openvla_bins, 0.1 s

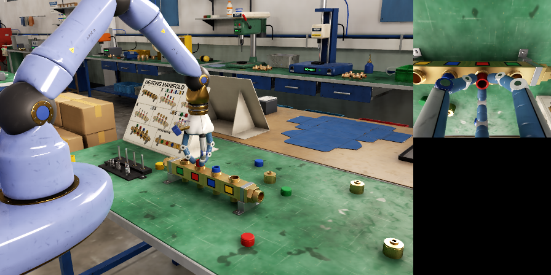R -21 69 1140, 2 95 30, -27 -28 92, 23, tips 0 -19 146, 17 10 146, -17 10 146. Base. Camera 506, -3 -95 -30

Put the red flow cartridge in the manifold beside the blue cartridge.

126 121 127 128 128 128 60 128 124 128 132 130 129 125 130 128 128 128 128
